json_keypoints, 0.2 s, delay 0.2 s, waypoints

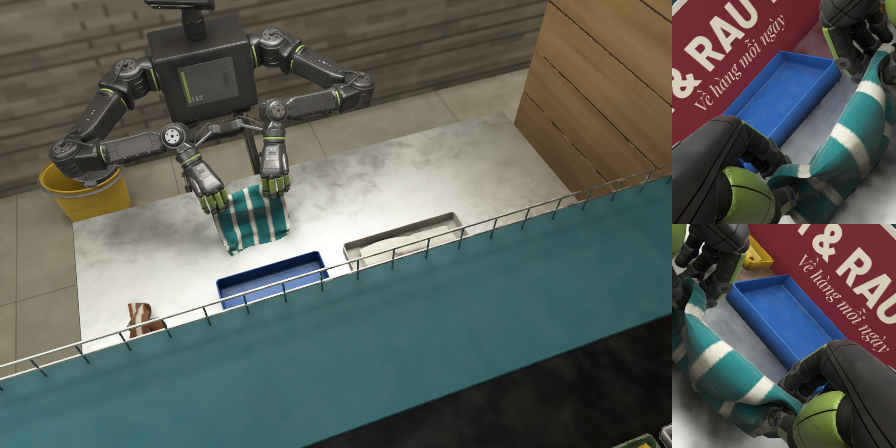R 485 -75 983, 14 6 -99, 93 34 15, 1, tips 16 43 122, 21 60 126, 4 59 125, -13 54 122, -27 56 110. L 487 73 983, 14 -5 -99, -93 34 -15, 0, tips 17 -44 122, 21 -59 126, 4 -58 125, -13 -53 122, -27 -54 109. Base. Camera 1592 -105 2164, -61 20 -77, 34 94 -2
{"right": {"points": [468.9, -81.6, 1101.2, 475.2, -78.2, 981.0, 495.0, -71.0, 984.1], "thumb": [16.0, 43.1, 122.2], "index": [21.2, 60.1, 125.5], "middle": [4.0, 58.5, 124.6], "ring": [-12.6, 54.2, 122.3], "little": [-27.3, 56.0, 109.5]}, "left": {"points": [470.1, 78.4, 1101.4, 477.3, 76.0, 981.3, 495.9, 69.2, 984.2], "thumb": [16.8, -44.1, 122.4], "index": [21.4, -59.5, 126.1], "middle": [4.4, -58.2, 125.2], "ring": [-13.1, -52.5, 122.1], "little": [-27.3, -54.0, 108.7]}, "base": [0.0, 0.0, 0.000]}

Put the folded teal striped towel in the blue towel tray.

{"right": {"points": [511.5, -79.0, 1144.7, 515.5, -77.0, 1024.4, 534.1, -70.1, 1026.8], "thumb": [19.0, 66.0, 110.9], "index": [20.0, 42.9, 119.0], "middle": [4.3, 51.2, 121.4], "ring": [-12.5, 54.1, 122.0], "little": [-27.3, 55.9, 109.5]}, "left": {"points": [514.4, 78.9, 1144.2, 517.3, 77.5, 1023.8, 536.0, 70.8, 1026.0], "thumb": [19.1, -67.5, 110.9], "index": [19.6, -39.3, 118.1], "middle": [4.7, -49.6, 121.3], "ring": [-12.9, -52.4, 121.7], "little": [-27.2, -54.4, 108.8]}}
